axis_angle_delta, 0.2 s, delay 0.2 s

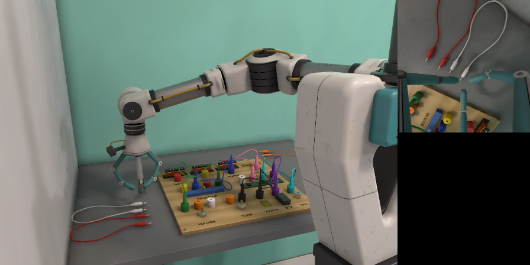R 590 214 31, 0 -1 -100, 99 -16 0, 25, tips 0 -19 168, 17 9 168, -17 9 168. Base. Camera -262 416 516, 86 -40 -31, -43 -90 -1

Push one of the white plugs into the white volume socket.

position: 0.2 0.2 -0.9; rotation: -0.08 0.27 -0.96 0.4; gripper: 2.5; thumb: 0.0 0.0 0.0; index: 0.0 0.0 0.0; middle: 0.0 0.1 0.0
base: 0.0 0.0 0.0
